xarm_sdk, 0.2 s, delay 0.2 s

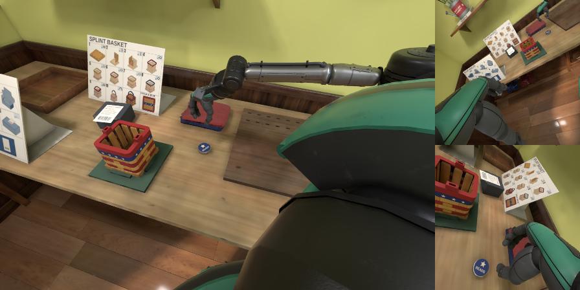R 463 -368 175, 3 0 -100, 100 3 3, 36, tips 15 22 124, 24 72 125, 6 73 125, -10 40 66, -21 39 59. L 361 456 487, 0 1 -100, -66 75 1, 96, tips 15 12 123, 21 -106 124, 4 -106 125, -13 -107 122, -28 -104 102. Base. Head -44 45. Camera 85 -57 567, 47 -49 -73, -69 -72 4
right.set_servo_cartesian([463.1, -368.2, 175.3, 178.6, 0.2, 91.6])
right.set_gripper_position(318)
right.move_thumb(15.1, 21.8, 123.9)
right.move_index(23.7, 72.2, 125.4)
right.move_middle(6.1, 73.2, 125.2)
right.move_ring(-9.9, 39.9, 65.8)
right.move_little(-21.2, 39.5, 59.1)
left.set_servo_cartesian([361.0, 456.4, 487.4, 179.5, 0.3, -138.9])
left.set_gripper_position(850)
left.move_thumb(15.0, 12.0, 123.1)
left.move_index(21.1, -105.7, 124.2)
left.move_middle(4.0, -106.2, 125.3)
left.move_ring(-12.5, -106.9, 121.5)
left.move_little(-28.1, -104.4, 102.2)
base.move(0.0, 0.0, 0.0)
head.move(-43.8, 44.6)

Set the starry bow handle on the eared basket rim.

right.set_servo_cartesian([410.0, -455.6, 170.8, 179.3, 0.4, 80.6])
right.set_gripper_position(299)
right.move_thumb(15.2, 22.0, 123.9)
right.move_index(23.9, 71.6, 125.4)
right.move_middle(6.1, 71.1, 125.1)
right.move_ring(-9.9, 40.9, 65.9)
right.move_little(-20.9, 39.5, 59.1)
left.set_servo_cartesian([361.1, 456.6, 487.2, 179.5, 0.3, -138.9])
base.move(-0.1, 0.0, 0.0)
